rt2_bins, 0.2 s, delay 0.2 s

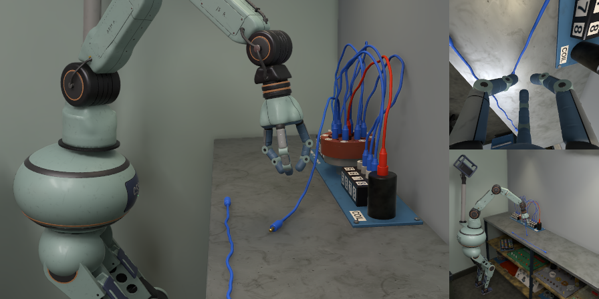R 463 -353 117, 13 -15 -98, 72 -66 20, 25, tips 0 -21 147, 18 10 147, -18 10 146. Base. Camera 331 -1387 432, 0 97 -25, 100 -1 -5

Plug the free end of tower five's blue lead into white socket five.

0 123 116 118 131 142 139 210 128 128 128 128 128 128 128 128 128 128 128 128
